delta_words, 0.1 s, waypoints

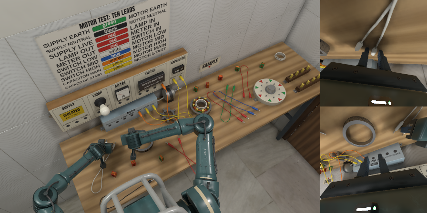R -149 1139 598, -14 82 56, -96 1 -26, 26. L -312 1273 608, 0 82 58, -100 -1 2, 26. Base. Camera 1288, -1 83 56, 100 1 0

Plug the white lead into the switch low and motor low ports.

R away 1 L right 0 tipaway 0 B500500500
